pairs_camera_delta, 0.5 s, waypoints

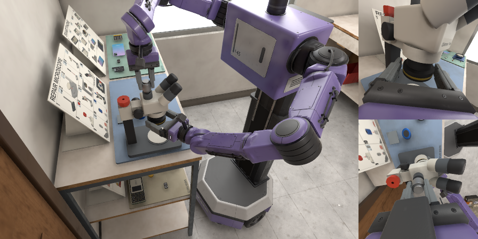R -112 -120 805, 1 72 70, 97 -19 18, 31. L -88 -8 923, -80 -41 43, 60 -56 57, 82. Base. Camera 1607, 0 -72 -70

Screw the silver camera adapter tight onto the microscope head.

R: position x=+1 y=+6 z=+6 rotation rx=+0.0 ry=+8.2 rz=+8.1 grip=-10 | L: position x=+0 y=+0 z=+0 rotation rx=+0.0 ry=-0.1 rz=+0.0
